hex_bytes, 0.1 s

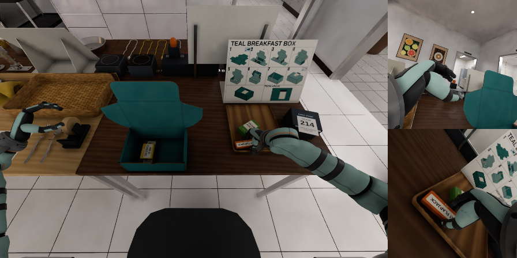R 247 551 312, 0 100 1, -13 -1 99, 29, tips 13 18 105, 18 60 106, 3 61 105. L -413 333 279, 91 20 36, 20 56 -81, 37, tips 13 -14 104, 18 -64 105, 4 -64 105. Base. Head 0 47. Camera 1351, 0 82 57, 100 0 0

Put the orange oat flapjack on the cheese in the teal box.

800800800800800800D458008008008007F37FF8007E27FC800800800800800800892800800800800800800800800800800800800800800
